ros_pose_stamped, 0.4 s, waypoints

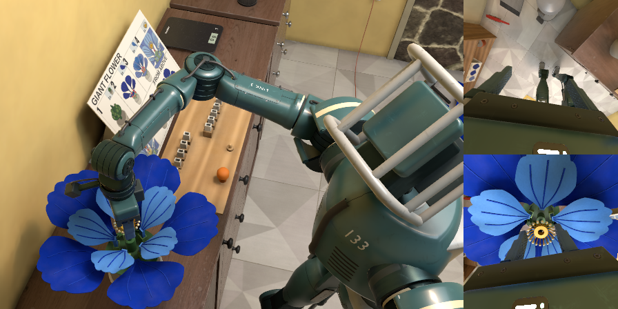R 518 -158 291, 0 1 -100, 19 -98 0, 55. L 407 235 298, 0 0 -100, 0 -100 0, 110. Base. Camera 467 447 1242, -17 -61 -78, -98 21 5
right_pose: {position: {x: 0.5181, y: -0.1578, z: 0.2907}, orientation: {x: -0.995, y: -0.095, z: -0.002, w: 0.002}}
right_gripper: {position: 0.0554}
left_pose: {position: {x: 0.4071, y: 0.2347, z: 0.2976}, orientation: {x: 1.000, y: 0.000, z: 0.001, w: 0.000}}
left_gripper: {position: 0.1100}
base: {forward: 0.0000, left: 0.0000, turn_left: 0.000}

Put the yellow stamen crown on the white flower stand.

right_pose: {position: {x: 0.5193, y: -0.1569, z: 0.2802}, orientation: {x: -0.995, y: -0.095, z: -0.001, w: 0.001}}
right_gripper: {position: 0.0529}
left_pose: {position: {x: 0.4071, y: 0.2348, z: 0.2976}, orientation: {x: 1.000, y: 0.000, z: 0.001, w: 0.000}}
base: {forward: -0.0001, left: 0.0001, turn_left: 0.000}
